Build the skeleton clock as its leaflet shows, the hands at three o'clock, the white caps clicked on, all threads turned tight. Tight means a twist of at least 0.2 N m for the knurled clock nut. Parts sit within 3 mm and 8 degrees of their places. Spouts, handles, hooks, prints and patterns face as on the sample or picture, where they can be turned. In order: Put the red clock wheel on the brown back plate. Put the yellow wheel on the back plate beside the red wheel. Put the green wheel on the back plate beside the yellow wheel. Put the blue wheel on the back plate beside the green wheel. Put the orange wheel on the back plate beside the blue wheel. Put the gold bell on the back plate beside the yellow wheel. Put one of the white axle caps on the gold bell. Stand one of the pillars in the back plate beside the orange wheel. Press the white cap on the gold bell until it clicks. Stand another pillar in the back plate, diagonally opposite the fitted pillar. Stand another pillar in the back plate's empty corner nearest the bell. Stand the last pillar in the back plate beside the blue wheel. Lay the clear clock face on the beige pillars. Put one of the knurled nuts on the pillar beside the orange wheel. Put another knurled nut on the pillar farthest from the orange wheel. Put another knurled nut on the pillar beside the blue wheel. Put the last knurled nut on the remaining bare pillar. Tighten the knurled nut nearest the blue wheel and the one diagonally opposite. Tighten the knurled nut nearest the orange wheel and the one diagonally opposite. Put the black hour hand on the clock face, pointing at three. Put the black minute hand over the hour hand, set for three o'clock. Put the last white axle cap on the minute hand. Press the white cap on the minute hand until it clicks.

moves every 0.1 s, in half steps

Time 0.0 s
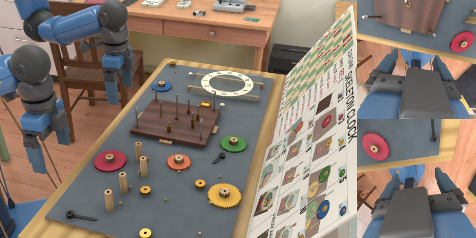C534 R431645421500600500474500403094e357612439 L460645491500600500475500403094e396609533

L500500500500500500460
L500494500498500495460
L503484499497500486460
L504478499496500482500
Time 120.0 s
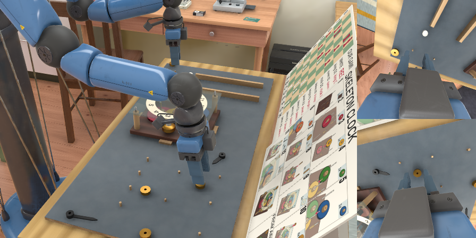C534 R516662424517598495470500405037e436593460 L497658575507600500494500400037e417612585

R504514499499500502500 L487522589501490498500
L493524561501490498500
L497528533501490498500
L502524511503492499500
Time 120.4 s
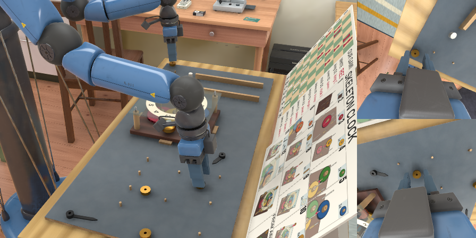C534 R516664424517598495470500405037e437592460 L494663589508600499503499400037e413612585

L505516504
hold
hold
L504504501
R504504501
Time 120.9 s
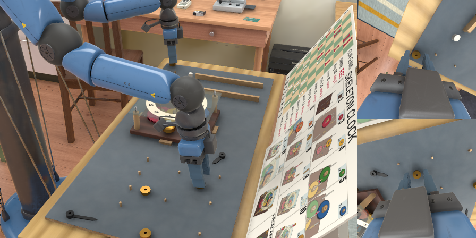C534 R516664424517598495470500405037e437592460 L495664589508600501504500400037e413612585

R504506501 L504506501
R504516501 L504516501
R504524501 L502526501
R504526501 L502528501
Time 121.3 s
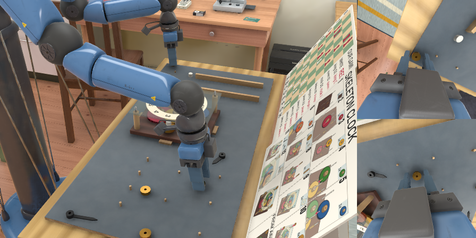C534 R516667424517598495470500405037e437591460 L495667589508600501504500400037e413612585

R504522499 L504524501498500499500
R504514501
R504508501
L502504501
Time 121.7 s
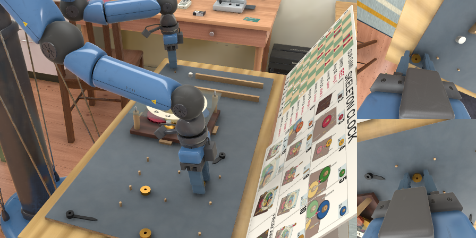C534 R516669424517598495470500405037e438590459 L495669589509600500504500400037e412612585

hold
R504502501500500500463 L504504501500500500463
hold
hold
hold
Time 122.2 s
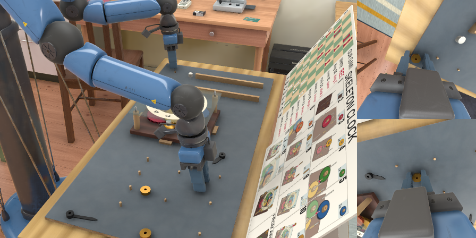C534 R516669424517598495470500405023e438591459 L495669589509600500504500400032e412612585

hold
hold
hold
hold
R503486503500498500500
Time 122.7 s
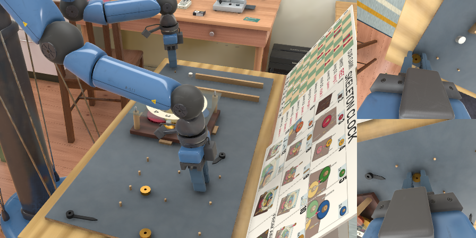C534 R516668424517598495470500405023e438591459 L495669589509600500504500400024e412612585

R504464512500494500500
R505446534499492502500 L501504503
R505436557499492502500
R504442578500492500500
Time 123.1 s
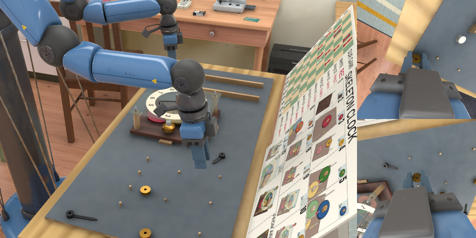C534 R517655433517598495476500403023e434594464 L495669589509600500504500400024e412612585

R505450591500492500500
R505458598499492502500
R507462598501492503500
R506466594502492501500
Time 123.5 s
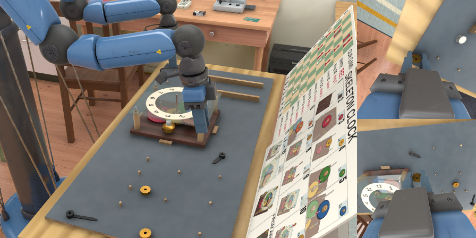C534 R518645454517598496482500402023e432598472 L495669589509600500504500400024e412612585

R505474585502492501500
R504494559500492500500
R506514532500494500500
R504520512
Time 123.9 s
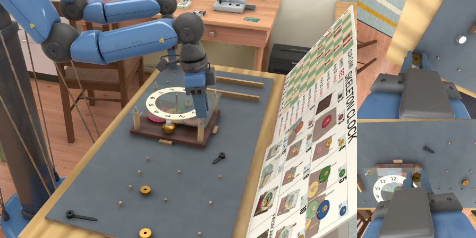C534 R518644465517598497487500401023e432598477 L495669589509600500504500400024e412612585

R506516502
hold
hold
hold
R504508501
